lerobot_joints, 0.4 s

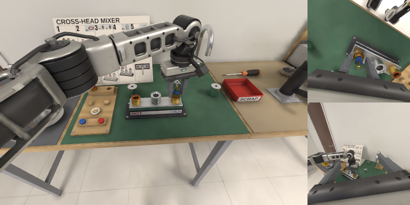R joints 23 51 50 130 -76 84 -5, 335 -317 389, 79 62 -7, 62 -78 11, 110. L joints 90 -10 -85 51 -94 94 -102, 497 -90 88, 0 0 -100, -29 96 0, 38. Torso joints 372. Base. Head -1 44. Camera 122 -1 399, 72 -1 -69, -2 -100 0
{"right_j1.pos": 23.1, "right_j2.pos": 50.9, "right_j3.pos": 50.3, "right_j4.pos": 129.9, "right_j5.pos": -76.3, "right_j6.pos": 84.4, "right_j7.pos": -4.9, "right_grip.pos": 100, "left_j1.pos": 89.8, "left_j2.pos": -10.1, "left_j3.pos": -84.6, "left_j4.pos": 50.8, "left_j5.pos": -93.7, "left_j6.pos": 94.2, "left_j7.pos": -102.4, "left_grip.pos": 35, "t1.pos": 372.0, "forward.pos": 0.0, "left.pos": 0.0, "turn_left.pos": 0.0, "pan.pos": -1.0, "tilt.pos": 43.9}

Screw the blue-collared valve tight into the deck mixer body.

{"right_j1.pos": 23.1, "right_j2.pos": 50.9, "right_j3.pos": 50.3, "right_j4.pos": 129.9, "right_j5.pos": -76.3, "right_j6.pos": 84.4, "right_j7.pos": -4.9, "right_grip.pos": 100, "left_j1.pos": 89.7, "left_j2.pos": -10.2, "left_j3.pos": -84.3, "left_j4.pos": 50.5, "left_j5.pos": -93.9, "left_j6.pos": 94.4, "left_j7.pos": -51.2, "left_grip.pos": 35, "t1.pos": 372.0, "forward.pos": 0.0, "left.pos": 0.0, "turn_left.pos": 0.0, "pan.pos": -1.0, "tilt.pos": 43.9}
